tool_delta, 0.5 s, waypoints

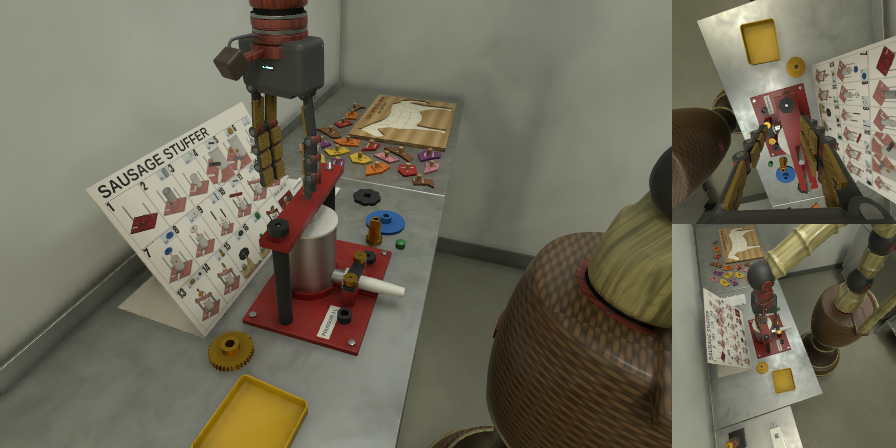R -59 266 493, 2 100 1, -85 1 52, 52. Camera 560, 1 58 81, 100 -2 0

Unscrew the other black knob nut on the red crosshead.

R529506568500501550500
